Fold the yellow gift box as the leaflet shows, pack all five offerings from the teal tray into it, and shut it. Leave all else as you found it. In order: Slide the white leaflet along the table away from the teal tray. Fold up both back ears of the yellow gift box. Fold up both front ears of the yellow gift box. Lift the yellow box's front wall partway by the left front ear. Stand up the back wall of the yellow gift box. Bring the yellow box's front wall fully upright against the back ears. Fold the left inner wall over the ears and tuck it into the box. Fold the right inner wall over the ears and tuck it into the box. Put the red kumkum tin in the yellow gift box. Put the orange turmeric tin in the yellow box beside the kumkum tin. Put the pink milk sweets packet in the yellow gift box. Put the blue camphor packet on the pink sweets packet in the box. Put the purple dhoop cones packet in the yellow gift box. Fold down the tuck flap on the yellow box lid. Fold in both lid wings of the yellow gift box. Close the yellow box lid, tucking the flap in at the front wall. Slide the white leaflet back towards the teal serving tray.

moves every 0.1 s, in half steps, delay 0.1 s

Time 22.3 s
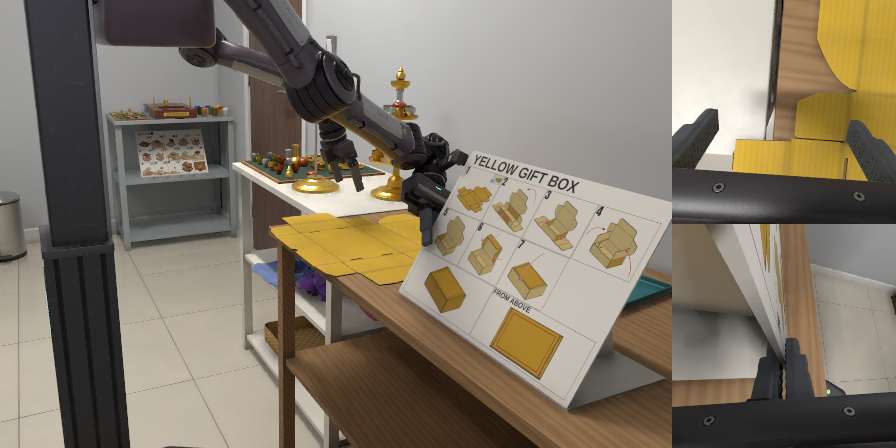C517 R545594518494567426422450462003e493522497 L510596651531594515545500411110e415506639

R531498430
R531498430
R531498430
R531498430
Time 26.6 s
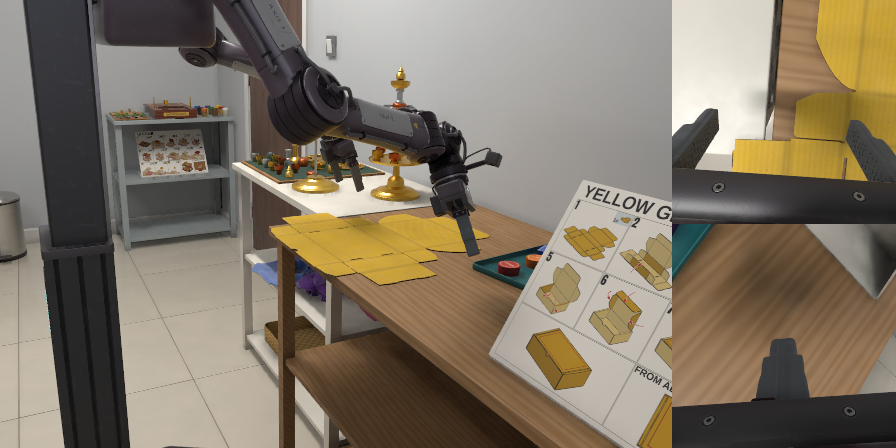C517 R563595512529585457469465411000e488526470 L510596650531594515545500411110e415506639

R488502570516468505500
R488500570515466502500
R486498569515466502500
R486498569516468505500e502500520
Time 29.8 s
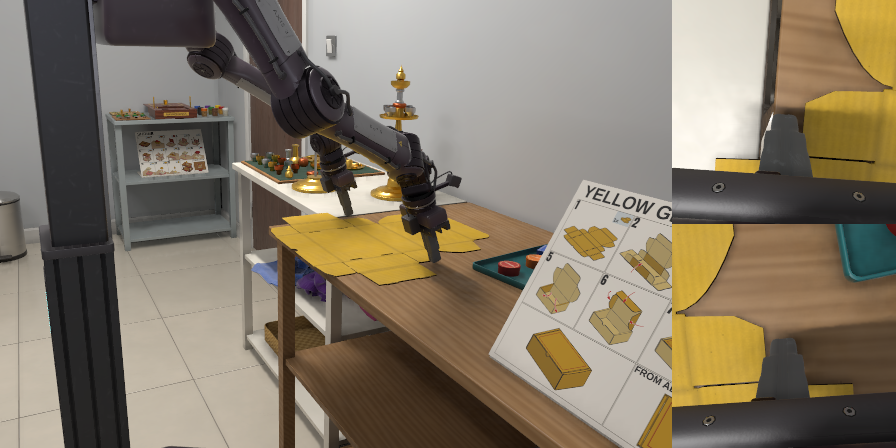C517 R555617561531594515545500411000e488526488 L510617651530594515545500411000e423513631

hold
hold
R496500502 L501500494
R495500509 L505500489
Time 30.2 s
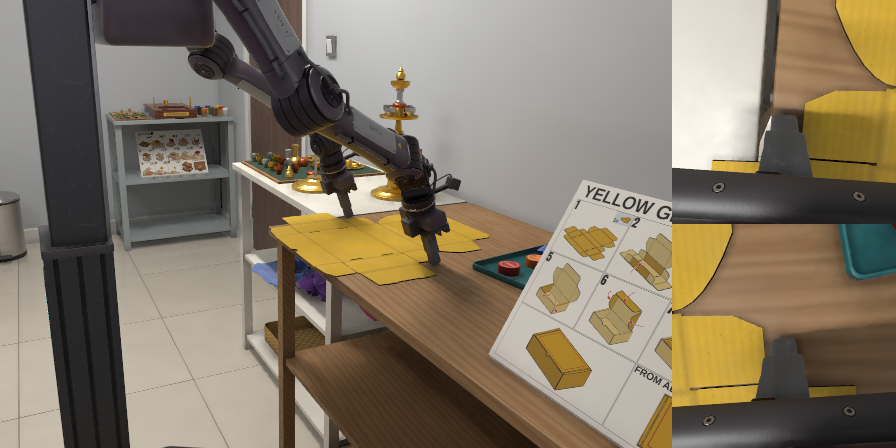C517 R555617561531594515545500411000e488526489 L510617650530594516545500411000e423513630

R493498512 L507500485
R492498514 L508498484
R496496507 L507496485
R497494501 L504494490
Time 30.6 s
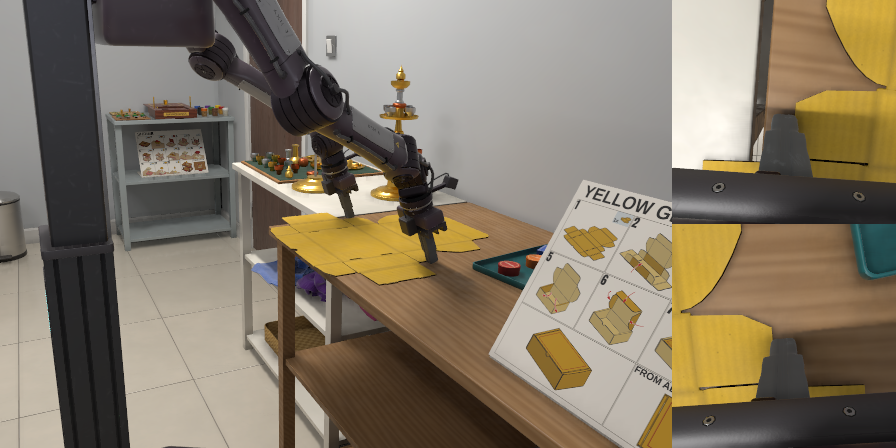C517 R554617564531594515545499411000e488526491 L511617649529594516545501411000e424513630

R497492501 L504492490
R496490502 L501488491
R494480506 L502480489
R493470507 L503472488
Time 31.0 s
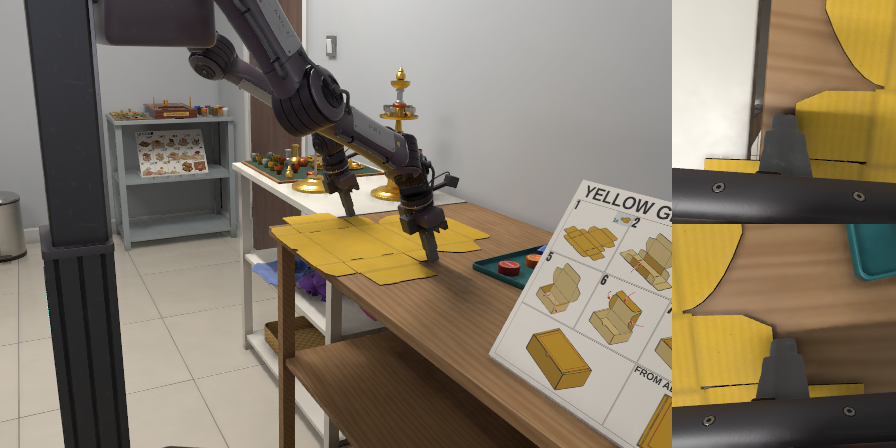C517 R554616563531594514545499410000e488526490 L511616649529594516545501411000e424513630

R491466511 L505466484
R489466514e505498499 L507464481
R489466519 L510466476e504490509
R489468519 L512470477e506490506
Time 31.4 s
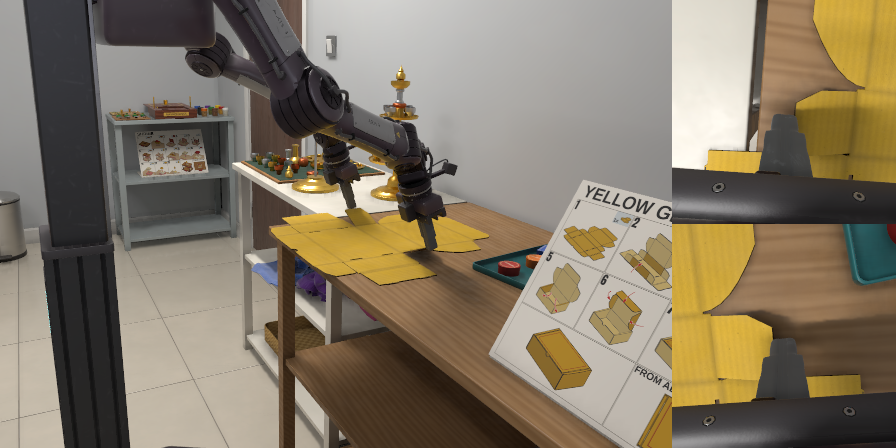C517 R553609565531594514545499410000e488527488 L512609647529594516545501411000e421512632

R497484501504498500500 L503484495495502497500
R508502479506498501500 L491500515493502496500
R514522469509498505500 L484520526493502496500
R510534476510496506500 L488532520490504494500
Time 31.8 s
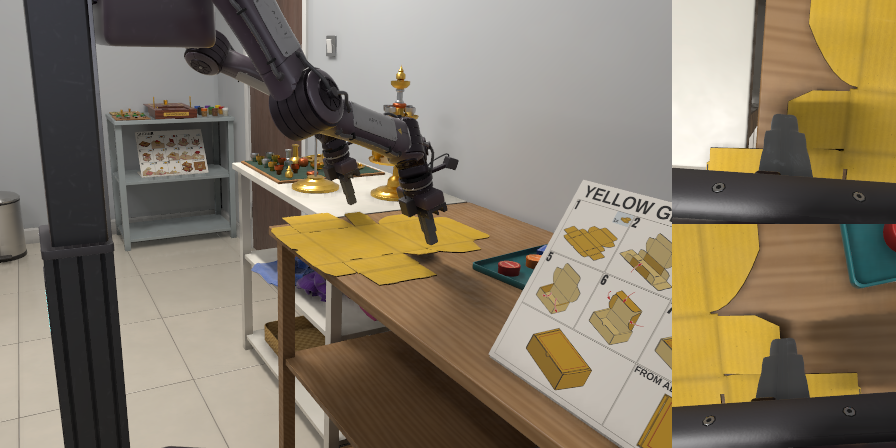C517 R554608564530594517545502411000e488527486 L512608648531594513544498410000e420510634

R505542484511496505500 L493542512488506493500
R500538496513494506500 L497540501490506494500
R495522504513494506500 L502522489490504494500
R492502514513496506500 L506500483490504494500
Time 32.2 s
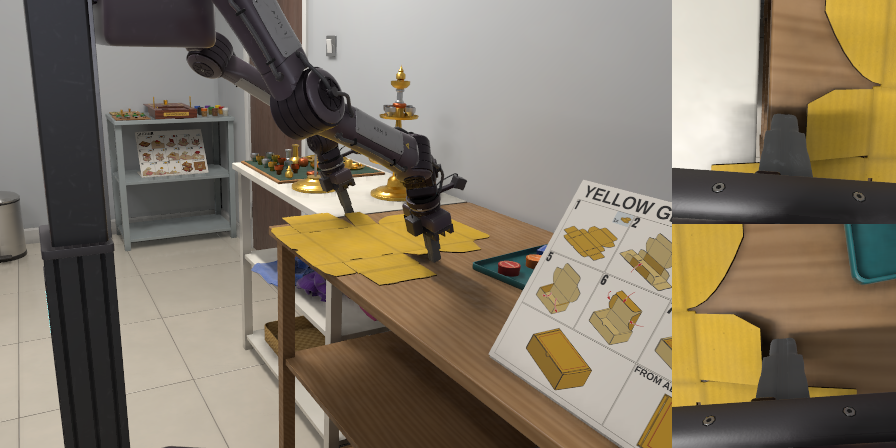C517 R555616562525593526549512413000e488527486 L511617650536593504541488409000e422512632

R490484513513496506500 L506482483487506494500
R490470513513494506500 L506468483485506493500
R486460522509496505500 L510458476
R480456532 L515456464
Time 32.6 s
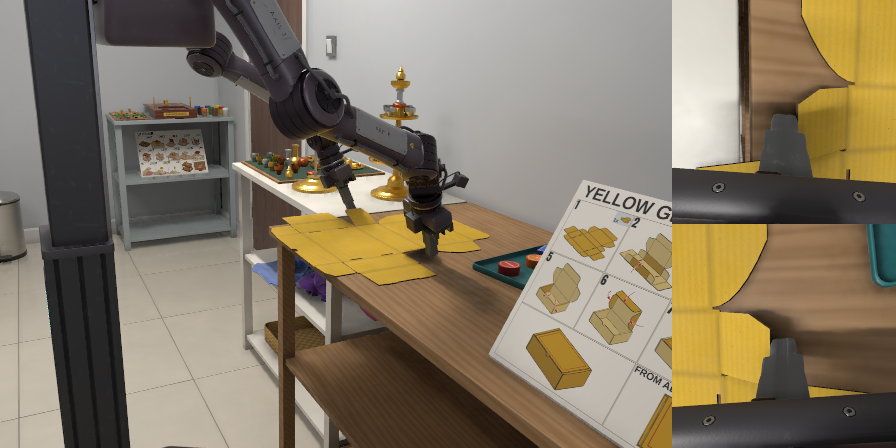C517 R553613565520591536551522417000e488527485 L513612647540591494537478410000e422512632

R475462541 L519464453
R473476549 L523476446
R474486550 L526486446
R472496551 L527494444
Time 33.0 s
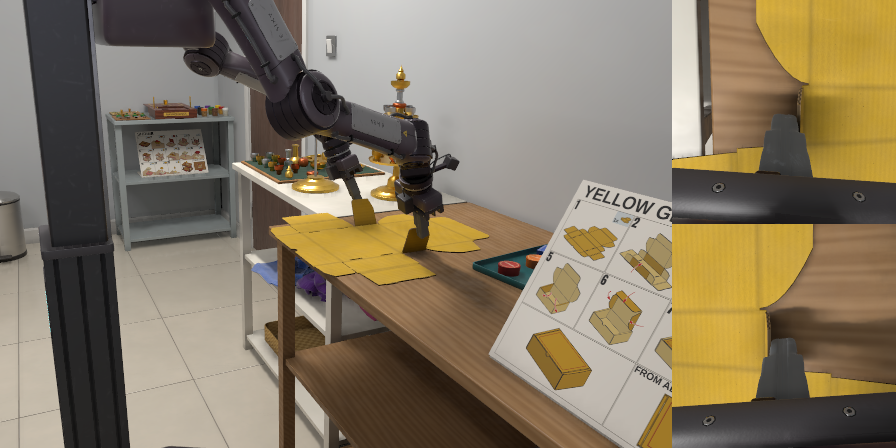C517 R548605575519591536551522417000e486528488 L517606637540591494537478410000e420511633

R473508549 L524506445
R475516545 L522518448e533508476
R477530538 L517532457
R481538531 L516536465
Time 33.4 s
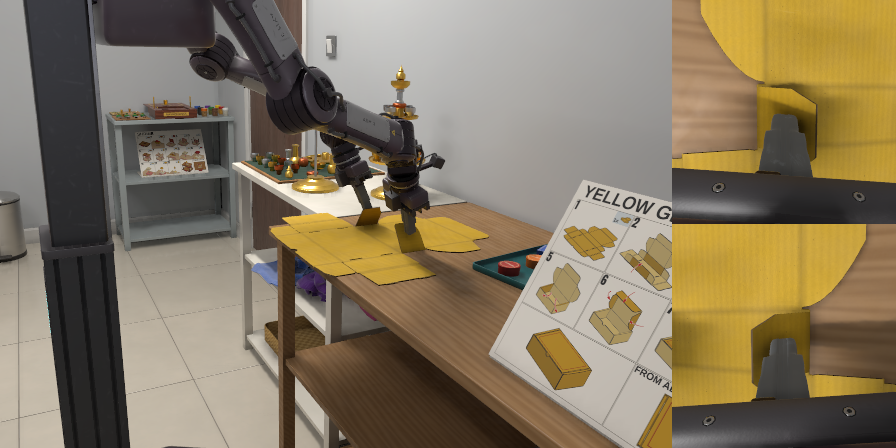C517 R543608586519591536551522417000e485527496 L523608626540591494536478410000e424514629

R489532519 L509532477
R493520507 L503520488
R496508500 L500508493
hold
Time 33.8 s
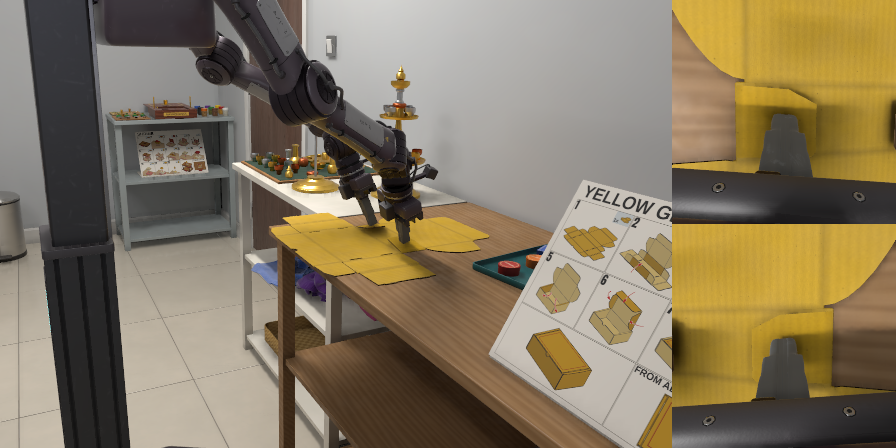C517 R541615590519591536551522417000e485524503 L525615622540591494536478410000e429516624

hold
hold
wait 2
R499500497
R500500496 L499498497
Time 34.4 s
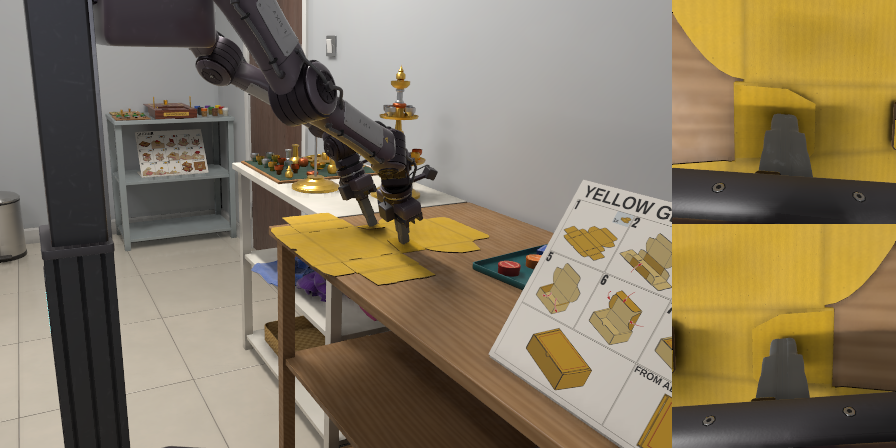C517 R541615590519591536551522417000e485524503 L525615622540591494536478410000e429516624

hold
hold
hold
R505454489498500499500 L494454506502500501500
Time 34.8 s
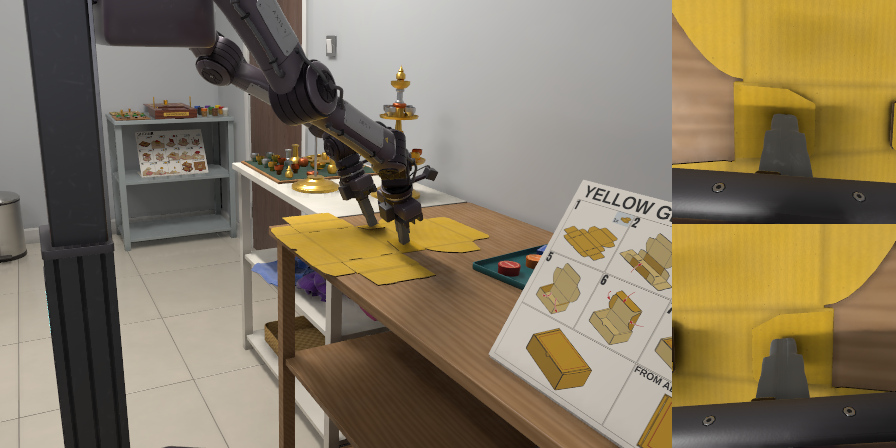C517 R541615590519591536551522417000e485524503 L525615622540591493536478410000e429516624

R506412478497502498500 L487412513503498502500
R500408462491504495500e498516445 L471406520508496502500
R486426447488504493500e493514446 L451426519511496505500
R467458428490504494500 L424460517510496506500
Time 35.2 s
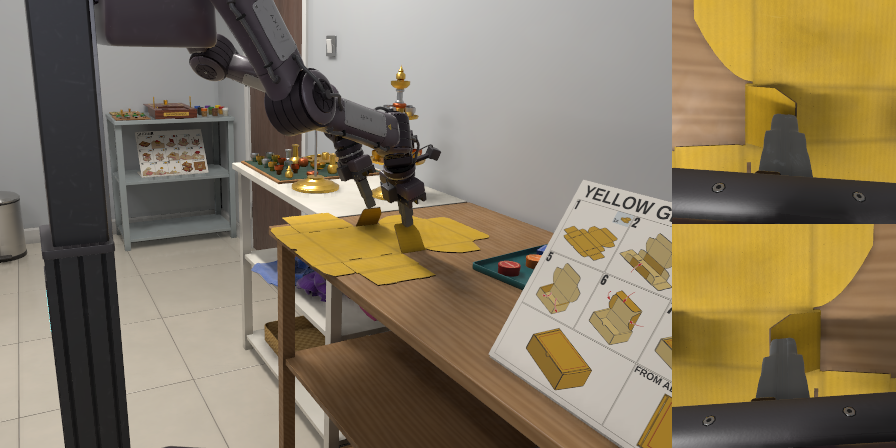C517 R542601586521592533550519415000e484527494 L522601625539592497538481410000e422513631

R451488412492504498500 L403486513509496505500
R443502405492502498500 L390500508509498505500e419480533
R441502405493502496500 L391502506508498502500
R440510410493504496500 L395512504507496504500
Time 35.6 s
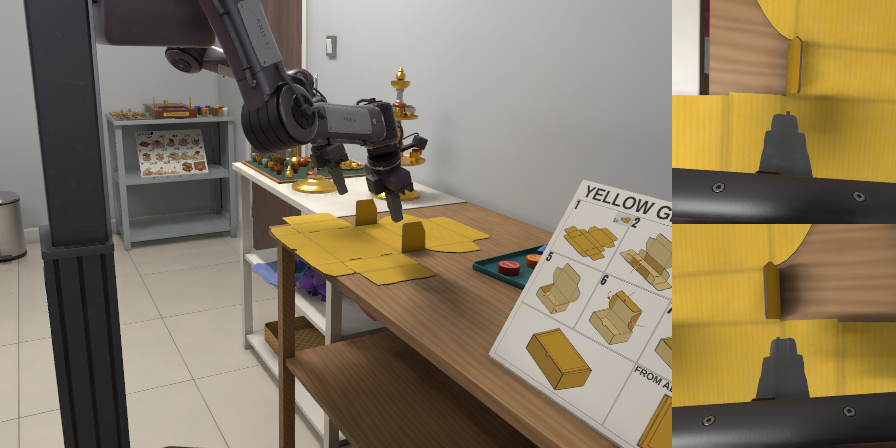C517 R533596568525593526548511413000e477532476 L502596628535593505541489409000e405509639

R443522413492504498500 L398522501507496504500
R445540422492502498500 L406538497507498504500
R445554429493502496500 L409552496507498504500
R445562433493502496500e508476444 L413560494508498502500
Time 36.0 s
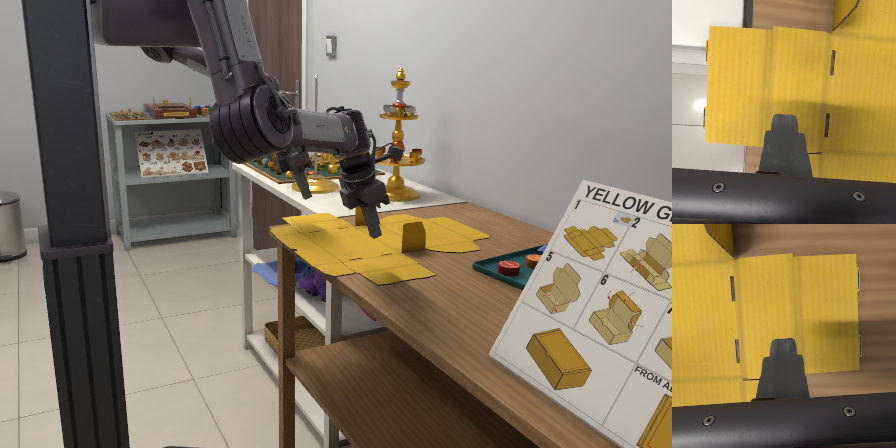C517 R520601550528594520546505412000e470531458 L480601629533594510543495410000e390504642

R447560437493502496500e509480459 L421560492508498502500
R467536461e504490479 L452536494
R488512486e500498496 L482510499
Re501500503
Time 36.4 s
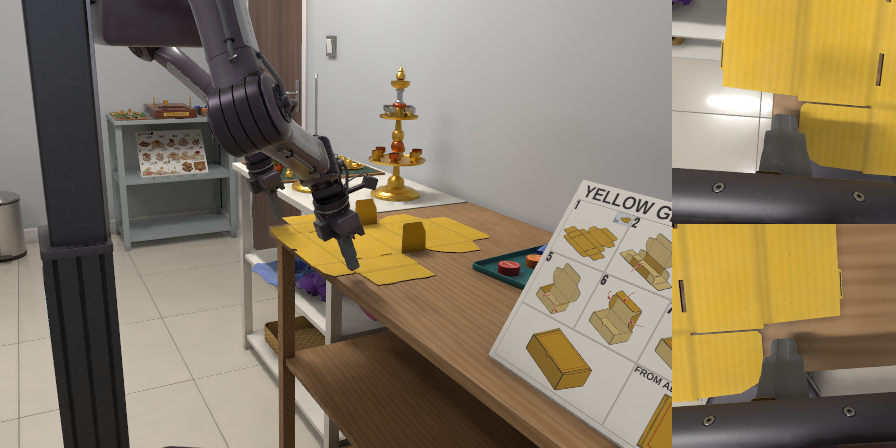C517 R510613538531594515545500411000e472527448 L464613628531594515545500411000e383503641

L501500498
hold
hold
R498498499
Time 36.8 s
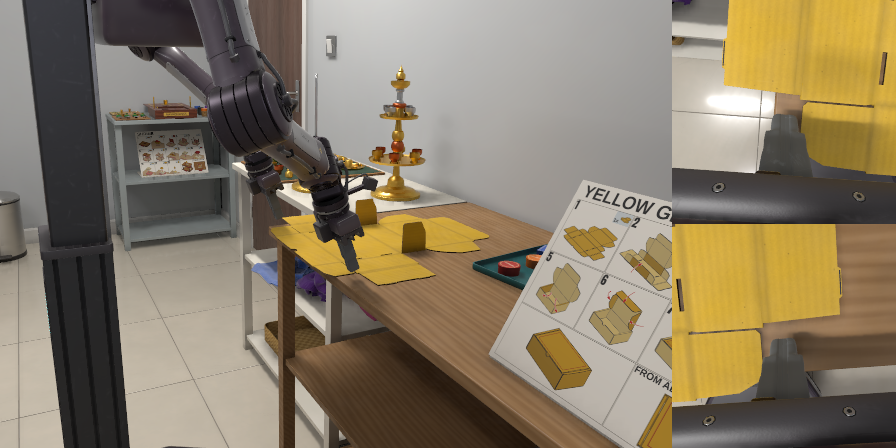C517 R510613538531594515545500411000e472527448 L465613628531594515545500411000e383503641

hold
hold
R500500500
hold
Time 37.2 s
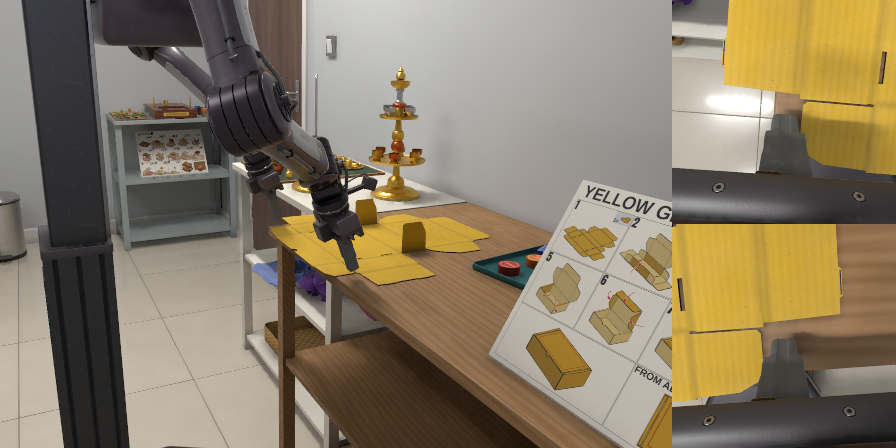C517 R510613538531594515545500411000e472527448 L464613628531594515545500411000e383503641

hold
R495510501500502500500 L502510497
R490520505 L505522496
R492522505500502500500 L505522496
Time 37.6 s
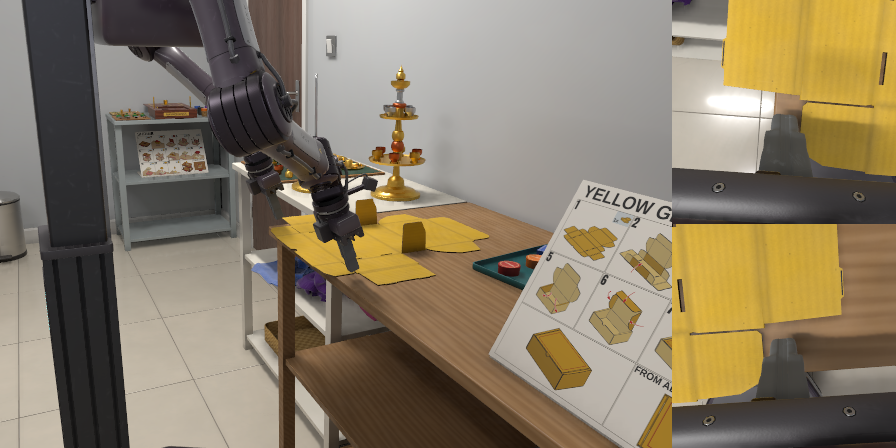C517 R510614538531594515545500411000e472527449 L465614628531594515545500411000e383503641

R497516505 L501516494
R495508504 L500508493
R494500506 L501502491
R493500507 L503500490
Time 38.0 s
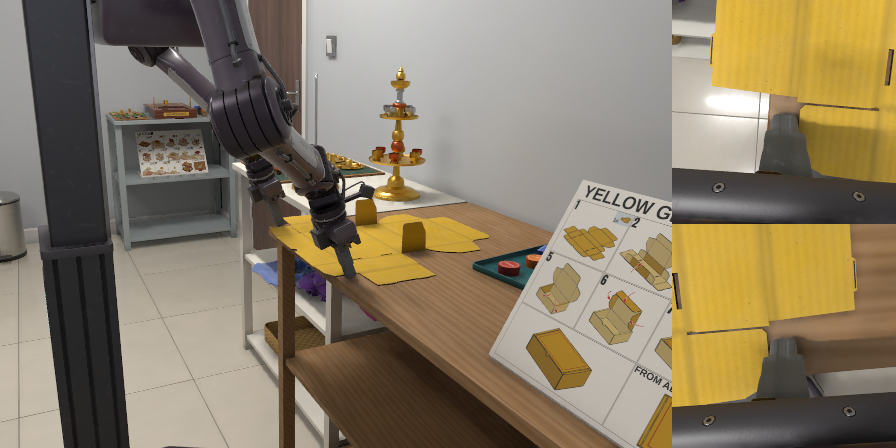C517 R509617540531594515544499410000e472528451 L466617627531594515545500411000e385506639

R495500509 L505498489
R497498505 L503496490
R498496503 L503494490
R498494503 L503492490
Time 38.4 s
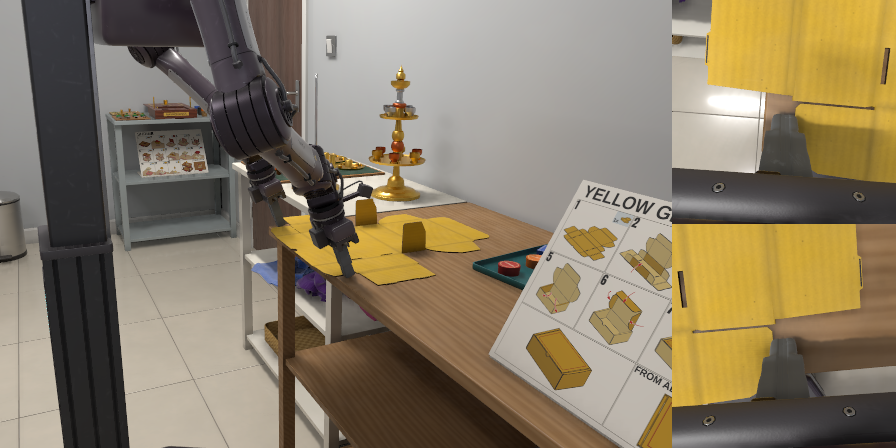C517 R508617541531594514544499410000e472529452 L466617626530594516545501411000e385507639

R495490504 L503490490498502499500
R494482506 L502482489
R493472507 L503472488
R491466511 L505468484e503486511
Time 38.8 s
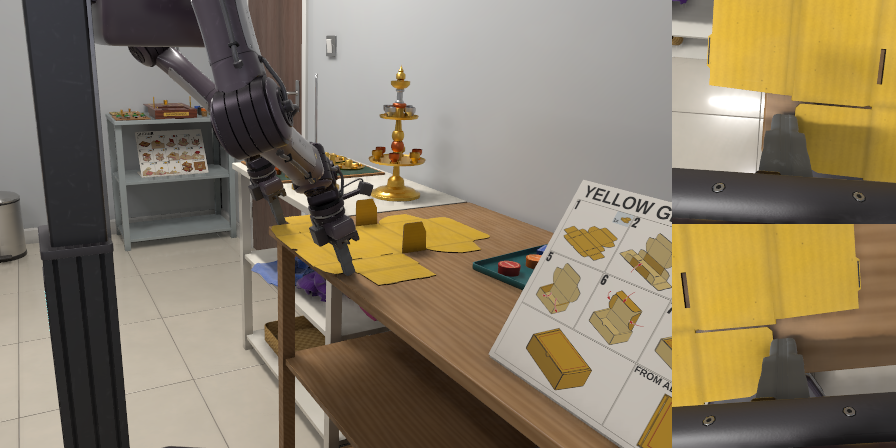C517 R508616541532594514544499410000e472528452 L466615626530594516544501410000e385506639

R489466514 L507466481
R488466520 L510466476
R488470520 L510470476
R496484502505498503500 L501484494497502498500
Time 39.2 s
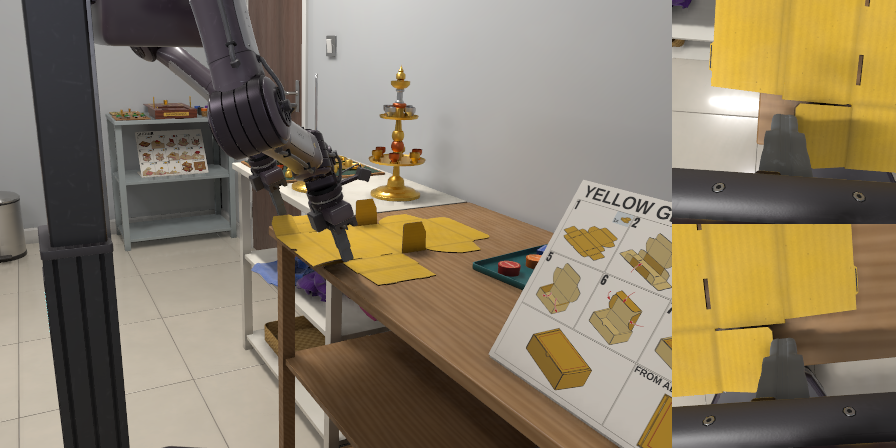C517 R507609543532594514544498410000e471528451 L467608624530594516544501410000e384503641

R508502479507498504500 L491502515495502497500
R513520471510498503500e495492478 L486520527491502495500
R510534476511496505500 L486534522490504494500
R505544484511494505500 L493542512490504494500
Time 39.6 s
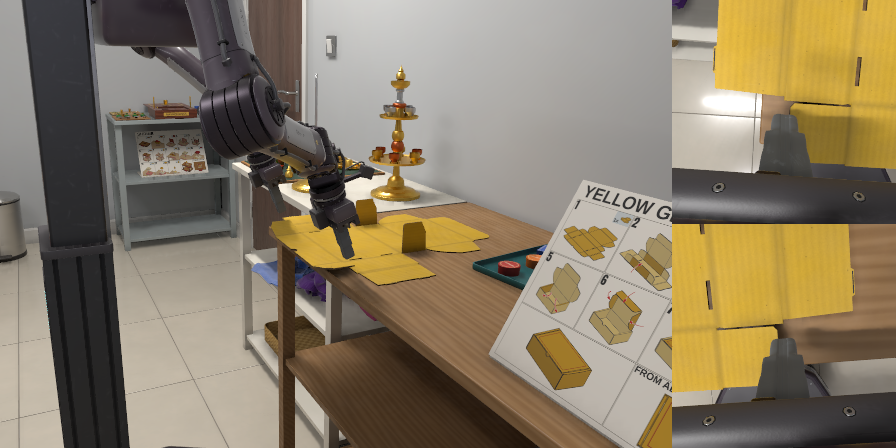C517 R508610540529594519545504411000e469527447 L466610627533594511543495410000e382501642

R501542494511496505500 L499540502489504495500
R497524505511496505500 L503522490489506495500
R492502514512494507500 L506502483488506493500
R491484515514494508500 L506484483486504492500
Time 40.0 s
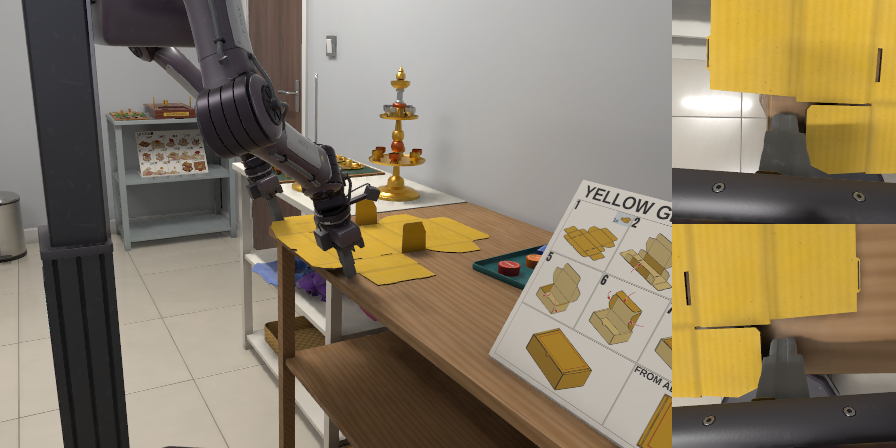C517 R509617540525593527548512413000e468528447 L466617627536593502540487409000e383503641

R491470515515494507500 L506470483487504494500
R486460522510496503500 L512460472490504497500
R482458533 L517458461
R477464545 L523464451
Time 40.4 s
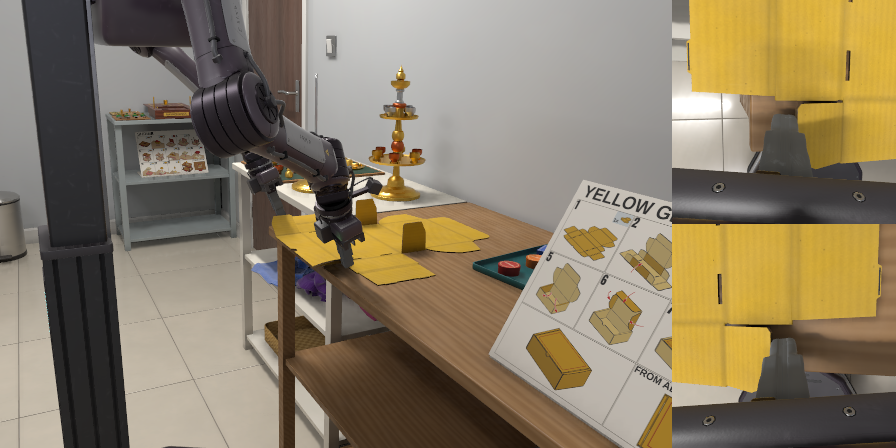C517 R507611543520591536550522416000e467527446 L467611624540592494536478409000e381500642

R475474548 L524474449
R474484550 L525484447
R473496552 L526494446
R473508552 L524506445
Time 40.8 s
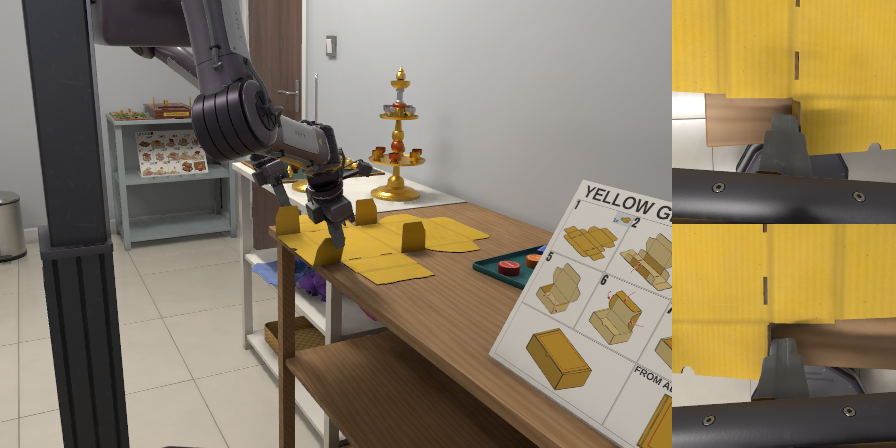C517 R502605554519591536550522416000e467530451 L473605613540591493536477410000e383502642

R475518548 L524518449e528532482
R478532540 L520532456e529534480
R483540532 L515538464
R490534517 L507534476
